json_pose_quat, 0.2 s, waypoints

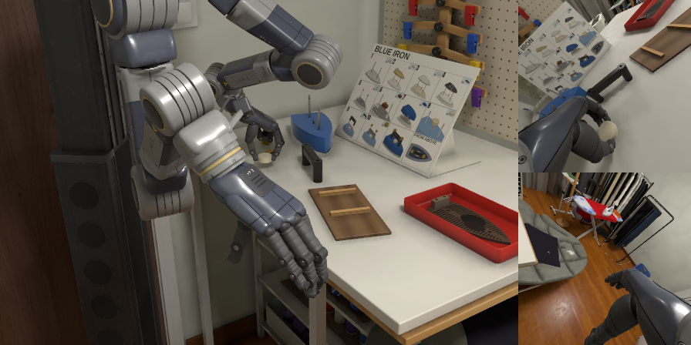R 302 -420 1040, 0 0 -100, 94 -34 0, 96, tips 15 -12 123, 21 106 124, 4 106 125, -13 107 122, -28 104 102. L 163 373 859, -1 0 -100, -95 -32 1, 29, tips 15 -25 124, 24 -69 125, 6 -68 125, -10 -40 61, -21 -39 55. Base. Camera 394 -1030 1441, -16 90 -41, 99 16 -4
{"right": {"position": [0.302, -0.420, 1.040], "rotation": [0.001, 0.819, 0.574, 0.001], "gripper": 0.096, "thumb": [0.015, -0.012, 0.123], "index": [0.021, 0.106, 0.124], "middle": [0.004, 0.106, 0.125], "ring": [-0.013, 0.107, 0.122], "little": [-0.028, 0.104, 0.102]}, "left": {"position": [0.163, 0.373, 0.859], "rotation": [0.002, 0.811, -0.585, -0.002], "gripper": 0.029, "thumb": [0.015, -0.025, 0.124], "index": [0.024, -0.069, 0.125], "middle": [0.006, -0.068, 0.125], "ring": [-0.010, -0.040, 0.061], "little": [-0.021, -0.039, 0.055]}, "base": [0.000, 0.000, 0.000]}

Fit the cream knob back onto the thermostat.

{"right": {"rotation": [0.002, 0.817, 0.577, -0.001]}, "left": {"position": [0.163, 0.373, 0.901], "rotation": [-0.002, 0.808, -0.589, 0.001], "gripper": 0.014, "thumb": [0.017, -0.043, 0.119], "index": [0.023, -0.058, 0.122], "middle": [0.005, -0.058, 0.122], "ring": [-0.010, -0.040, 0.059], "little": [-0.021, -0.039, 0.054]}}
